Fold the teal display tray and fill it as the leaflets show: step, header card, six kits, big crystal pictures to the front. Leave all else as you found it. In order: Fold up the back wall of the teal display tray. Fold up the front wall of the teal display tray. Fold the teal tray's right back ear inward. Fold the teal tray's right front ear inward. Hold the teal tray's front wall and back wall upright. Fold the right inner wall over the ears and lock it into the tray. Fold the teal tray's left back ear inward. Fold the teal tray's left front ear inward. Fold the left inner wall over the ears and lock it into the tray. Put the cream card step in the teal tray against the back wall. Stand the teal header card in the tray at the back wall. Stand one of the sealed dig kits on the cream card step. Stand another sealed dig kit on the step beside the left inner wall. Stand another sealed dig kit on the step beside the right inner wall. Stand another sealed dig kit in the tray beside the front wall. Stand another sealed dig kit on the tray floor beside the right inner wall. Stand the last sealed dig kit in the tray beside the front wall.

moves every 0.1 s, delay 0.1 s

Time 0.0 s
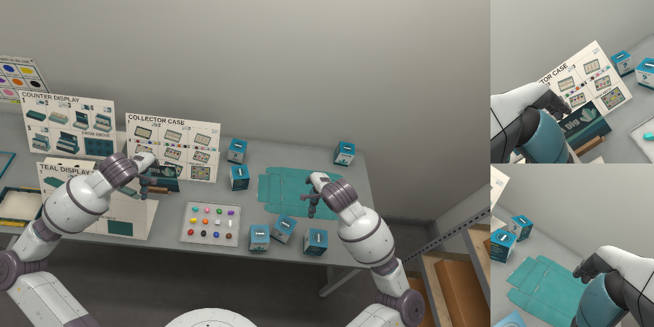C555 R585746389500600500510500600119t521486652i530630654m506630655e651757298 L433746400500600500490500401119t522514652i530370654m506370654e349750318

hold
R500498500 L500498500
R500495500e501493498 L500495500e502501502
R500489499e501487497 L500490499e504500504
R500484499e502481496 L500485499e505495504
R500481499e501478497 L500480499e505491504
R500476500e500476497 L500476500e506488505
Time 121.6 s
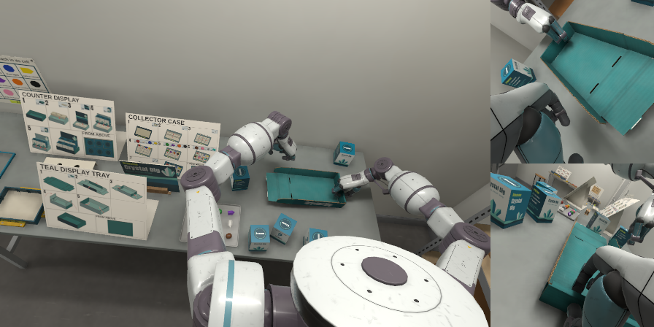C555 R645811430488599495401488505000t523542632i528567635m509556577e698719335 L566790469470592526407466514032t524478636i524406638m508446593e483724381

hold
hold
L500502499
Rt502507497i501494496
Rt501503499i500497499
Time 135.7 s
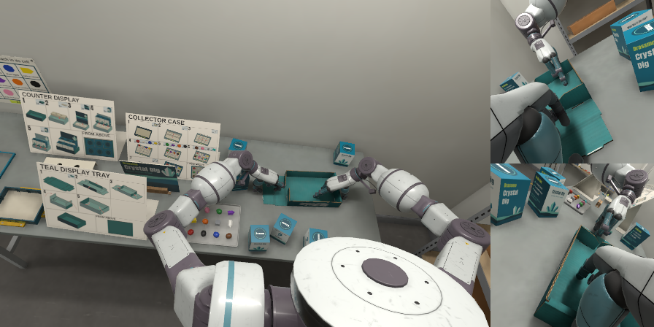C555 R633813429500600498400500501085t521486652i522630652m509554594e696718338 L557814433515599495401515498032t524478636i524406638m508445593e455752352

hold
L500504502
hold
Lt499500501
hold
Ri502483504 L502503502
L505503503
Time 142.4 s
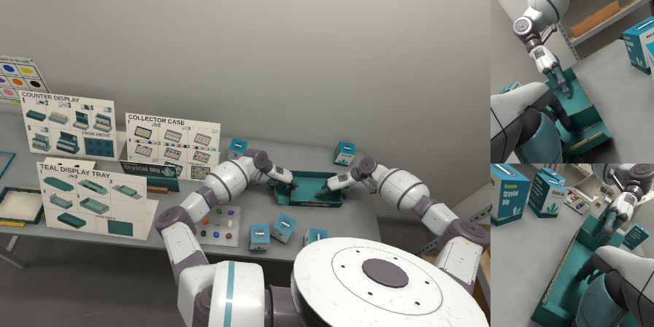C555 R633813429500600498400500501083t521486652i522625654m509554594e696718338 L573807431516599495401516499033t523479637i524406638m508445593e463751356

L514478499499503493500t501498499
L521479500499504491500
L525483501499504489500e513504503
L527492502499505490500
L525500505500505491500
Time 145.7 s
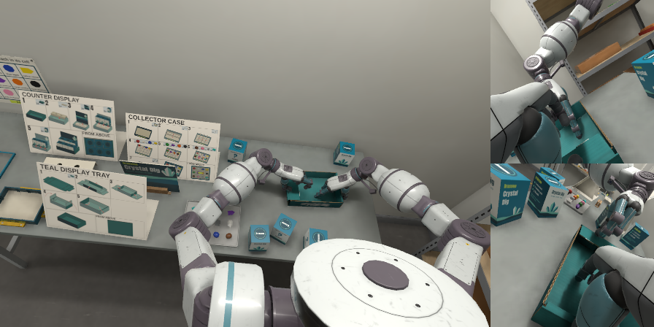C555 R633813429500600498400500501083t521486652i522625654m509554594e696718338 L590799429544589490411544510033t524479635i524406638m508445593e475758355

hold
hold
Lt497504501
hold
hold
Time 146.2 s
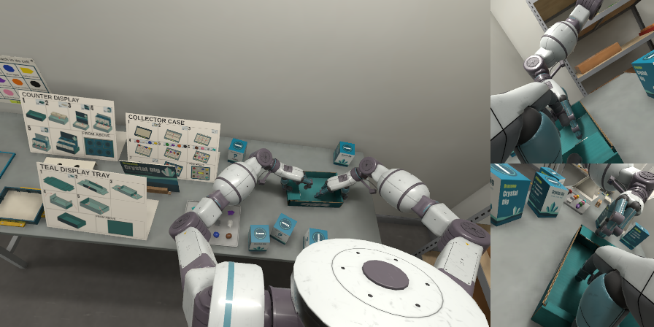C555 R633813429501600498400501501083t521486652i522625654m509554594e696718338 L590799429544589490411545510032t523479634i524406638m508445593e475758355

Lt496505501
L499502503t500496499i501503497
L498492502500501501500t500493499i501505497
L496480502500501502500t501493499
L495470502500500502500i500503499e486487508
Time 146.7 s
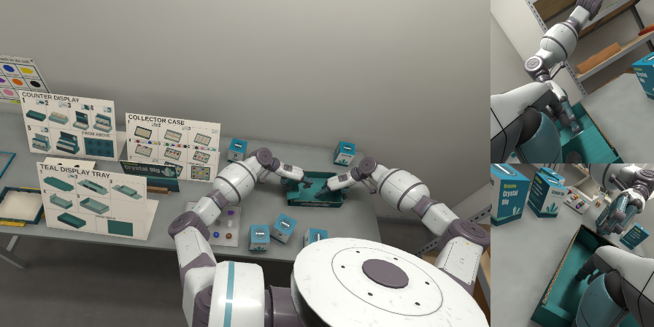C555 R633813429500600498400500501083t521486652i523625654m509554594e696718338 L590797429543590490411544510026t523475633i525410636m508445593e474758355

Ri501487503 L482470502499500502500i501504500e478486505
L463474501t500499500e468487498
L445484501499500501500t501500500i500501500e461489489
Ri501487503 L435496500t500496500i500503499m500500498e458492482
L443519499t500498500i500501500m500500501
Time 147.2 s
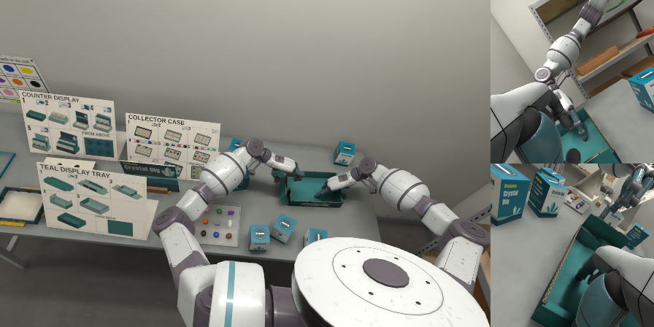C555 R633813429500600498400500501083t521486652i522625654m509554594e696718338 L573783429540591491409541510022t524472633i525413635m508445593e461751356

L463545500i501503499m500500499
L493561501i500499500m500500501
L520563503
L533547504
L534524503e524506508
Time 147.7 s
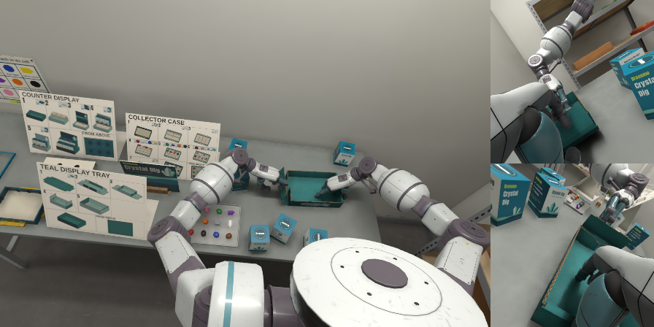C555 R633813429501600498400501501082t521486652i522624654m509554594e696718338 L565805429541591490410542510019t524470633i526415635m508446593e458756349

L529504504
L526496503i499499501
L526496503500499502500
L527497503500498503500i499498502
L525501504500496507500
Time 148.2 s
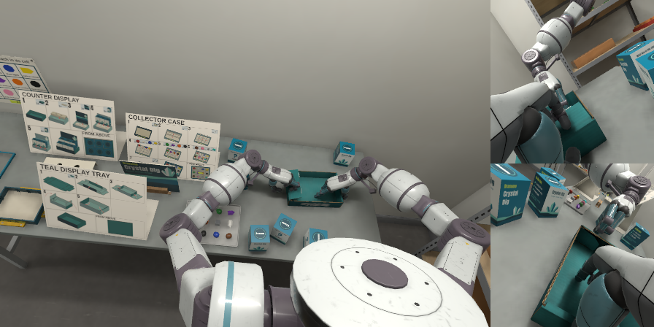C555 R633813429501600498400501501082t521486652i522624654m509554594e696718338 L578805429539591491409540510019t524470633i525415634m508446593e467757353

L518506503500493513500
L512508503500492519500i500498501
L508510503500493524500
L505509503500495521500
L503506503500498512500
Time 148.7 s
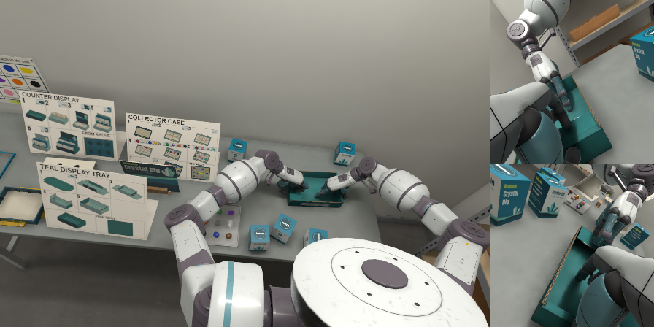C555 R633813429501600498400501501082t521486652i522624654m509554594e696718338 L585807430513599495401513500020t524470633i525413636m508446593e471752359

L500505503
Li499500500
hold
hold
L501503502499501504500i500502500
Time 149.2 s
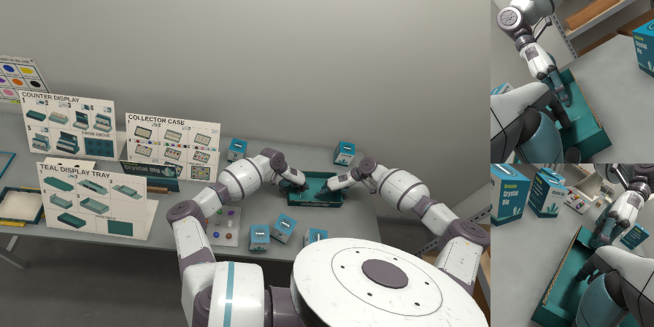C555 R633813429500600498400500501082t521486652i522625654m509554594e696718338 L584808430507600495400507499020t524470633i525413635m508446593e472749362

L501504502499501508500i500501500
L501506502499501512500t500492498i501508497m500500498
L500508501499501514500t501484495i502515494m500501496e511486516
L500509501499500515500t502479493i504519492
L500510502499500515500t502483494i502513495m500500496
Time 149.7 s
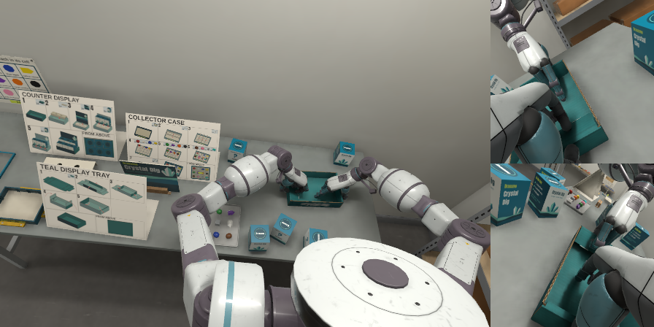C555 R633813429500600498400500501082t521486652i522625654m509554594e696718338 L583809430490599495401490500010t524465632i527422632m508446590e476745367

L502510502499500515500t502485495i501508498m500500496
L503511502499500514500t501490498i500503501m500500496
L504510502499500509500t501494499i500500502m500500496
Lt500497500i499497503m500500496
Lt500498500i499495503m500500496
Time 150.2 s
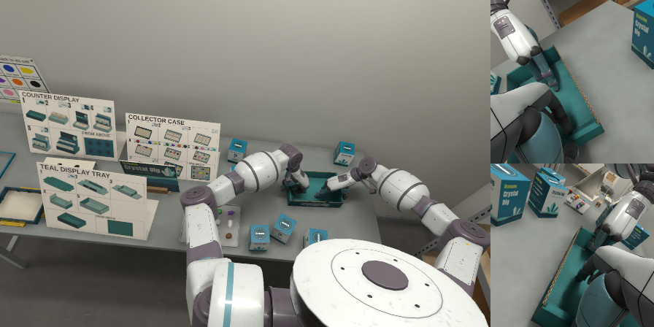C555 R633813429501600498400501501082t521486652i521624654m509554594e696718338 L582810430471596495404471500005t525462631i528427630m508446584e483740372

Lt500500501i499494503m500500496
Lt499501501m500499498
Ri502489502 Lm500499500
L502505501t500494498i501505499m500499503
L500504502t501486494i502511496
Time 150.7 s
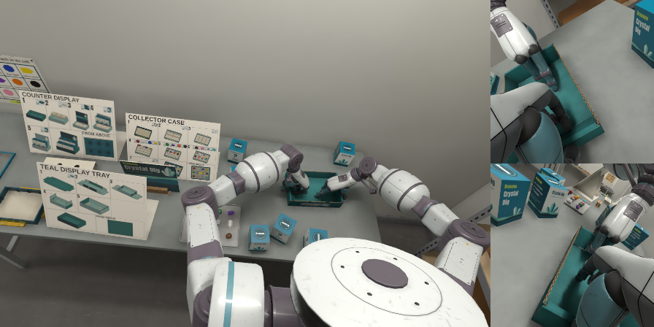C555 R633813429500600498400500501083t521486652i521625654m509554594e696718338 L582811430471596495404471500011t525465633i527421633m508445580e483740372

Lt502481491i503515493m501500500
Ri502487503 L500504502t502482492m500500498
L500503501500500500500t502480492i502515494m500500497
L499503501500500499500m500499498
L498503501499500496500
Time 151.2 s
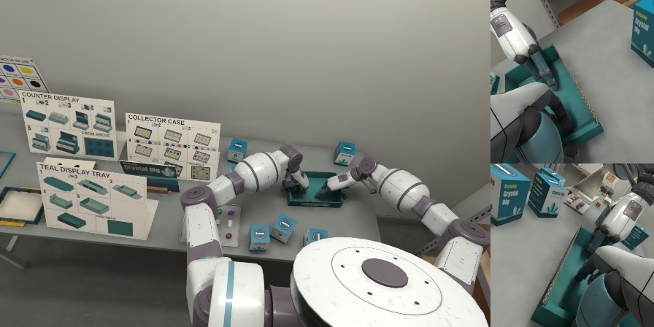C555 R633813429500600498400500501083t521486652i522625654m509554594e696718338 L582811430471596495404471500006t524462633i528425632m509445580e483740372

L497503502499500493500
L497502502500500489500
L496501502500500487500
L496500502500500486500t503480490i503517492m500500499
L497499502500500486500
